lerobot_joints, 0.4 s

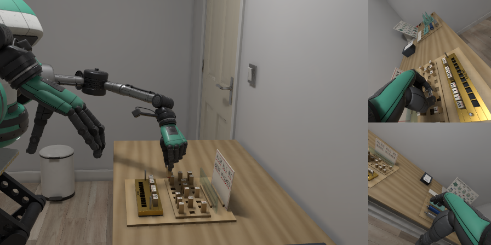R joints -35 70 87 117 90 -98 7, 338 -480 339, 0 0 -100, 100 0 0, 96, tips 15 -12 123, 21 106 124, 4 106 125, -13 107 122, -28 104 102. L joints 89 35 -88 80 103 -53 -34, 573 50 96, 1 -1 -100, -32 95 -1, 1, tips 15 -35 124, 16 -59 125, 6 -44 66, -9 -41 58, -21 -40 52. Torso joints 240. Base. Camera 470 -1180 579, 11 96 -26, 99 -11 4
{"right_j1.pos": -35.1, "right_j2.pos": 70.0, "right_j3.pos": 87.0, "right_j4.pos": 117.0, "right_j5.pos": 90.0, "right_j6.pos": -97.7, "right_j7.pos": 7.1, "right_grip.pos": 100, "right_thumb_x.pos": 14.9, "right_thumb_y.pos": -12.1, "right_thumb_z.pos": 123.1, "right_index_x.pos": 21.1, "right_index_y.pos": 105.7, "right_index_z.pos": 124.2, "right_middle_x.pos": 3.9, "right_middle_y.pos": 106.3, "right_middle_z.pos": 125.3, "right_ring_x.pos": -12.5, "right_ring_y.pos": 106.7, "right_ring_z.pos": 121.6, "right_little_x.pos": -28.2, "right_little_y.pos": 104.4, "right_little_z.pos": 102.2, "left_j1.pos": 88.6, "left_j2.pos": 35.2, "left_j3.pos": -88.1, "left_j4.pos": 80.0, "left_j5.pos": 103.2, "left_j6.pos": -52.7, "left_j7.pos": -34.0, "left_grip.pos": 1, "left_thumb_x.pos": 15.2, "left_thumb_y.pos": -35.4, "left_thumb_z.pos": 123.8, "left_index_x.pos": 16.1, "left_index_y.pos": -59.4, "left_index_z.pos": 124.9, "left_middle_x.pos": 6.4, "left_middle_y.pos": -44.0, "left_middle_z.pos": 65.6, "left_ring_x.pos": -9.5, "left_ring_y.pos": -40.6, "left_ring_z.pos": 57.8, "left_little_x.pos": -21.3, "left_little_y.pos": -40.3, "left_little_z.pos": 52.5, "t1.pos": 239.6, "forward.pos": 0.0, "left.pos": 0.0, "turn_left.pos": 0.0}

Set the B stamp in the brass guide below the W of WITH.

{"right_j1.pos": -35.2, "right_j2.pos": 69.9, "right_j3.pos": 87.0, "right_j4.pos": 117.1, "right_j5.pos": 89.9, "right_j6.pos": -97.7, "right_j7.pos": 7.1, "right_grip.pos": 100, "right_thumb_x.pos": 14.9, "right_thumb_y.pos": -12.0, "right_thumb_z.pos": 123.1, "right_index_x.pos": 21.1, "right_index_y.pos": 105.6, "right_index_z.pos": 124.3, "right_middle_x.pos": 3.9, "right_middle_y.pos": 106.3, "right_middle_z.pos": 125.3, "right_ring_x.pos": -12.6, "right_ring_y.pos": 106.7, "right_ring_z.pos": 121.6, "right_little_x.pos": -28.2, "right_little_y.pos": 104.3, "right_little_z.pos": 102.2, "left_j1.pos": 93.3, "left_j2.pos": 42.1, "left_j3.pos": -94.2, "left_j4.pos": 95.6, "left_j5.pos": 85.7, "left_j6.pos": -45.9, "left_j7.pos": 0.3, "left_grip.pos": 0, "left_thumb_x.pos": 16.1, "left_thumb_y.pos": -46.0, "left_thumb_z.pos": 120.6, "left_index_x.pos": 17.5, "left_index_y.pos": -49.3, "left_index_z.pos": 121.4, "left_middle_x.pos": 6.4, "left_middle_y.pos": -44.4, "left_middle_z.pos": 62.8, "left_ring_x.pos": -10.5, "left_ring_y.pos": -41.3, "left_ring_z.pos": 56.1, "left_little_x.pos": -21.2, "left_little_y.pos": -41.1, "left_little_z.pos": 51.5, "t1.pos": 240.0, "forward.pos": -0.2, "left.pos": -0.1, "turn_left.pos": 0.0}
